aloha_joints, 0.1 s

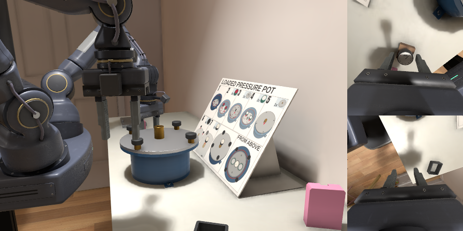R joints -42 -17 -51 120 -35 71 109, 282 -360 193, 0 0 -100, 96 -28 0, 47. L joints 7 40 32 117 -54 51 8, 383 99 49, 0 0 -100, -83 -56 0, 59. Torso joints 464. Base. Camera 288 -844 327, 19 96 -21, 98 -20 -3
[0.126, 0.695, 0.565, 2.042, -0.940, 0.892, 0.134, 0.54, -0.727, -0.299, -0.894, 2.092, -0.616, 1.247, 1.907, 0.43, 0.464, 0.000, 0.000, 0.000]

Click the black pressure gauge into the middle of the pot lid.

[0.125, 0.694, 0.565, 2.042, -0.939, 0.893, 0.135, 0.28, -0.728, -0.299, -0.894, 2.092, -0.616, 1.247, 1.907, 0.43, 0.464, 0.000, 0.000, 0.000]
